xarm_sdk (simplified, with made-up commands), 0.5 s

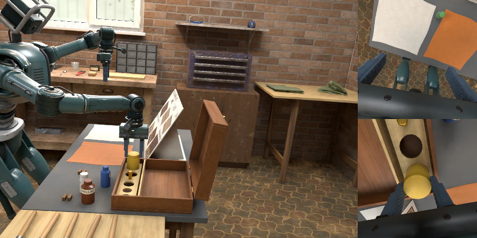R 546 -336 893, 1 1 -100, -99 11 -1, 46. L 406 92 1121, 0 0 -100, 0 -100 0, 110. Base. Camera 521 -1559 1404, 15 95 -28, 99 -14 7
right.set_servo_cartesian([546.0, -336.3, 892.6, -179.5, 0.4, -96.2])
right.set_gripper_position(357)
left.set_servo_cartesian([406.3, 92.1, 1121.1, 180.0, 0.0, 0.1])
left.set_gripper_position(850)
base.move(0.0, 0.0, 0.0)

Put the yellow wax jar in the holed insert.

right.set_servo_cartesian([546.1, -336.3, 879.5, -179.5, 0.3, -96.2])
right.set_gripper_position(316)
left.set_servo_cartesian([406.3, 92.2, 1121.3, 179.9, 0.0, 0.1])
